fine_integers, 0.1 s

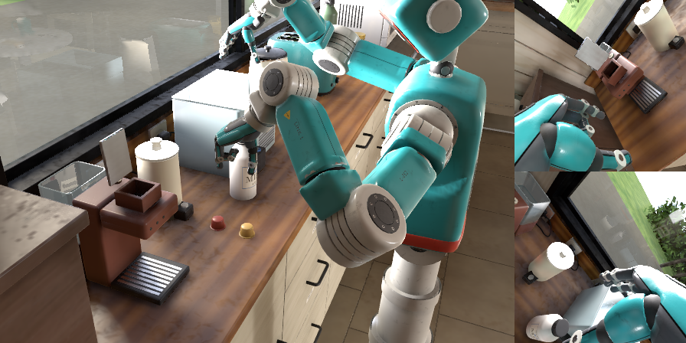R 414 -24 1248, 0 0 -100, 100 0 0, 63, tips 10 -8 81, 14 69 82, 3 70 83, -8 70 80, -19 69 68. L 279 275 1179, 1 -1 -100, -100 -8 -1, 26, tips 10 -7 83, 10 -55 83, 4 -29 49, -7 -26 44, -14 -25 39. Camera -13 873 1545, 34 -80 -49, -92 -40 2
41436,-2441,124815,22192,22236,-49,6340,984,-762,8133,1393,6941,8211,260,6984,8272,-828,7006,8028,-1858,6864,6761,27875,27546,117947,23084,-21224,242,2578,1029,-654,8299,1014,-5549,8343,392,-2895,4893,-682,-2612,4357,-1422,-2549,3921

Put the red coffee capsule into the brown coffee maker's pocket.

41554,-2470,124781,22195,22237,-26,6340,982,-761,8133,1394,6941,8211,259,6984,8273,-830,7005,8029,-1858,6863,6762,28429,26785,112689,23566,-20624,358,3501,1000,-15,8220,982,-6133,8265,390,-2900,4967,-685,-2621,4414,-1423,-2564,3958
